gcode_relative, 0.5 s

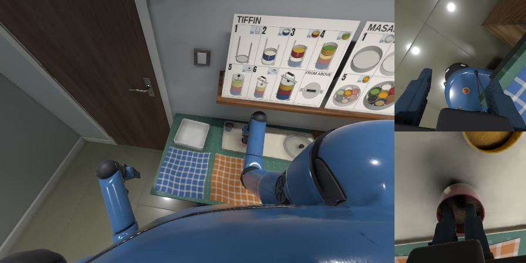R 455 -457 58, 0 0 -100, -43 -90 0, 15. L 398 255 105, 15 0 -99, 0 -100 0, 70. Base. Camera 98 -20 852, 53 -16 -83, -28 -96 0

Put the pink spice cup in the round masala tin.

T1 G91 G1 X-0.3 Y-0.6 Z-10.9 A-0.1 B-0.4 C0.0 S30.7
